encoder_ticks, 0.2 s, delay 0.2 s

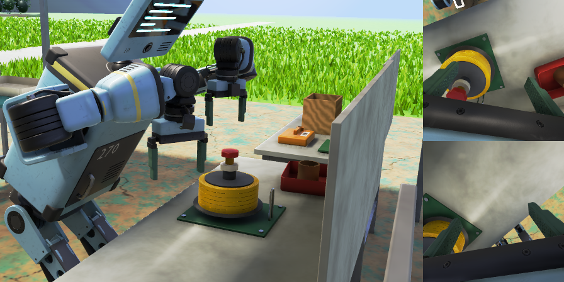R joints 141 54 -88 114 -72 101 -83, 447 -254 1007, 0 0 -100, -57 -82 0, 110. L joints 141 38 -79 116 114 -103 -128, 404 143 1048, 1 0 -100, 51 86 0, 110. Torso joints 342. Base. Camera 945 -1221 1361, -38 89 -25, 92 40 3
3650,2666,1044,3348,1225,3200,1100,110,3652,2479,1154,3370,3348,875,592,110,342,0,0,2048

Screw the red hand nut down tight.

3651,2665,1044,3348,1225,3201,1100,110,3667,2503,1144,3386,3363,877,585,110,342,0,0,2048
